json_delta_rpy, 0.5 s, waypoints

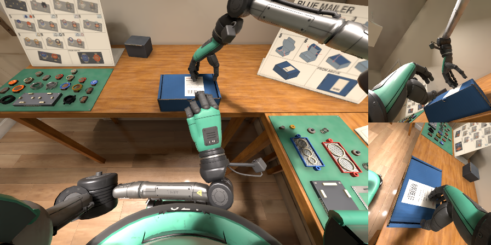R 550 -80 974, -6 -21 -98, 31 93 -22, 63, tips 15 9 124, 21 88 125, 4 87 125, -13 85 122, -27 87 110. L 378 -48 1006, 92 18 -35, -33 -9 -94, 26, tips 15 -26 124, 24 -67 125, 6 -67 125, -10 -40 66, -21 -39 59. Base. Head 0 48. Camera 135 0 1273, 56 0 -83, 0 -100 0

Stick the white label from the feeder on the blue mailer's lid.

{"right": {"position": {"x": 0.1, "y": -13.0, "z": -3.5}, "rotation": {"roll": -0.7, "pitch": 0.3, "yaw": -0.1}, "grip": 0.62, "thumb": {"thumb_x": 0.1, "thumb_y": 0.1, "thumb_z": 0.0}, "index": {"index_x": -0.9, "index_y": -5.0, "index_z": -0.1}, "middle": {"middle_x": 0.0, "middle_y": -1.6, "middle_z": -0.1}, "ring": {"ring_x": 0.0, "ring_y": 0.1, "ring_z": 0.0}, "little": {"little_x": -0.1, "little_y": 0.0, "little_z": 0.0}}, "left": {"position": {"x": 0.7, "y": -0.3, "z": -0.5}, "rotation": {"roll": 0.0, "pitch": 0.1, "yaw": 0.0}, "thumb": {"thumb_x": 0.2, "thumb_y": 0.1, "thumb_z": 0.0}, "index": {"index_x": 0.0, "index_y": -0.1, "index_z": 0.0}, "middle": {"middle_x": 0.0, "middle_y": 0.4, "middle_z": 0.0}, "ring": {"ring_x": -0.1, "ring_y": 0.1, "ring_z": -0.1}, "little": {"little_x": 0.3, "little_y": -0.1, "little_z": 0.1}}, "base": {"forward": 0.0, "left": -0.1, "turn_left": 0.0}}
